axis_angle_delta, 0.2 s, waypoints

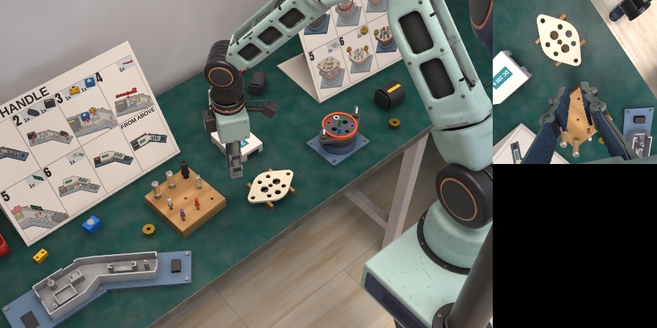R 484 152 137, 0 -1 -100, -91 40 -1, 21. Base. Camera -213 609 1116, 53 -37 -76, -62 -79 -4

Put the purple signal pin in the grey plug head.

position: 2.0 12.6 -1.7; rotation: 0.70 0.69 0.17 0.4
base: 0.0 0.0 0.0
